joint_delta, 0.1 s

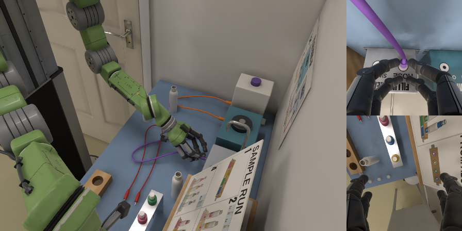R joints 27 13 60 44 117 155 101, 539 -417 276, 5 3 -100, 97 -22 4, 126, tips 18 -74 147, 18 74 147, -18 74 147, -18 -74 147. L joints -23 -11 17 83 -15 -51 -39, 578 79 70, 78 3 -62, -4 100 0, 13, tips 19 14 145, 18 -15 146, -18 -9 146, -18 11 145. Torso joints 811. Base. Camera 710 -512 867, -27 65 -71, 91 41 3

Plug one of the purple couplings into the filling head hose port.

R500500499500500500500500i500500500m500500500r500500500 L497496500503497498504501t500501501i500500501m500494501r500504501 B500500500
